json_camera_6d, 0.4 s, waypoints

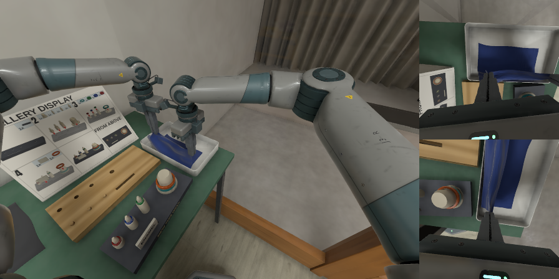R -71 48 630, 0 73 68, 52 -59 62, 2. L -241 -41 696, -1 73 69, 93 25 -26, 2. Base. Head 7 43. Camera 567, 0 -73 -68
{"right": {"position": [-0.071, 0.048, 0.630], "rotation": [-0.856, -0.352, 0.379, 0.517, -0.585, 0.625], "gripper": 0.002}, "left": {"position": [-0.241, -0.041, 0.696], "rotation": [0.357, -0.638, 0.682, 0.934, 0.249, -0.256], "gripper": 0.002}, "base": [0.000, 0.000, 0.000], "head": [0.118, 0.749]}

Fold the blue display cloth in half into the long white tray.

{"right": {"position": [-0.076, 0.050, 0.621], "rotation": [-0.856, -0.352, 0.379, 0.517, -0.584, 0.625], "gripper": 0.003}, "left": {"position": [-0.250, -0.037, 0.682], "rotation": [0.357, -0.636, 0.684, 0.934, 0.249, -0.256], "gripper": 0.003}, "base": [0.000, 0.000, 0.000], "head": [0.117, 0.748]}
